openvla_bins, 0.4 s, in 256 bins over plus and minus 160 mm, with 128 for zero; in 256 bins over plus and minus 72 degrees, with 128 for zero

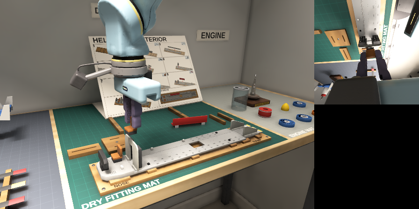R -54 27 443, -1 95 32, 57 27 -77, 18. Camera 287, 1 -95 -32

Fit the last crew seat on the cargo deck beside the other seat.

117 161 121 128 138 131 0
